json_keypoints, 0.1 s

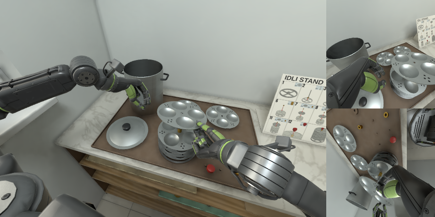R 409 41 1096, 70 71 -2, 0 -3 -100, 0, tips 15 42 124, 17 54 124, 5 51 125, -10 43 56, -22 42 51. L 431 256 1099, -1 -50 -87, -100 0 1, 12, tips 15 -34 124, 24 -60 125, 6 -60 125, -10 -40 66, -22 -39 59. Base. Camera 99 35 1440, 67 29 -68, 40 -92 0
{"right": {"points": [324.5, -44.0, 1098.3, 409.0, 41.5, 1105.7, 409.1, 40.8, 1085.8], "thumb": [15.1, 42.0, 123.8], "index": [17.4, 53.5, 124.4], "middle": [5.1, 51.2, 124.8], "ring": [-9.7, 43.0, 56.0], "little": [-22.0, 41.9, 50.8]}, "left": {"points": [432.1, 315.6, 1202.7, 415.5, 255.9, 1098.7, 447.1, 255.8, 1098.5], "thumb": [14.8, -33.6, 123.8], "index": [23.7, -60.3, 125.3], "middle": [6.1, -60.1, 124.9], "ring": [-9.9, -40.1, 65.8], "little": [-21.7, -39.4, 59.2]}, "base": [0.0, 0.0, 0.000]}

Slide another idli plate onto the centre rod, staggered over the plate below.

{"right": {"points": [324.1, -44.5, 1092.0, 408.7, 40.9, 1099.8, 408.8, 40.3, 1079.8], "thumb": [20.5, 77.3, 103.7], "index": [19.4, 34.5, 115.4], "middle": [4.9, 34.8, 114.9], "ring": [-9.8, 43.3, 56.0], "little": [-21.3, 41.0, 51.5]}, "left": {"points": [432.0, 315.4, 1202.8, 415.2, 255.8, 1098.8, 447.2, 255.7, 1098.6], "thumb": [14.6, -33.2, 124.4], "index": [23.7, -60.5, 125.4], "middle": [6.1, -60.1, 124.7], "ring": [-9.9, -40.2, 65.3], "little": [-21.5, -39.0, 59.2]}, "base": [0.0, -0.2, 0.000]}
